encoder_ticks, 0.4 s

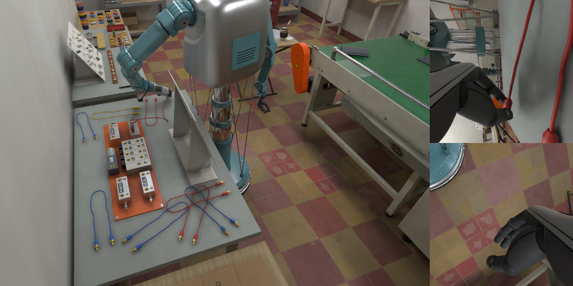R joints -14 19 -17 34 5 -24 13, -21 -416 604, -68 -22 -70, 73 -11 -67, 25, tips 15 27 124, 21 67 125, 4 67 126. L joints 25 53 -77 78 -42 52 -3, 260 209 832, 39 -59 -71, 77 62 -10, 1, tips 12 -35 125, 16 -58 126, 7 -44 64. Torso joints 469. Base. Camera -1089 941 1795, 58 -47 -67, -63 -78 2
1891,2266,1854,2437,2102,1778,2195,25,15,27,124,21,67,125,4,67,126,2328,2655,1176,2932,1573,2636,2016,1,12,-35,125,16,-58,126,7,-44,64,469,0,0,2048

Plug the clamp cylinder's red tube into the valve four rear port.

1891,2266,1854,2436,2102,1778,2194,25,15,27,124,21,67,125,4,67,125,2350,2727,1173,3054,1559,2610,2081,0,15,-44,123,17,-49,124,7,-45,63,469,0,0,2048
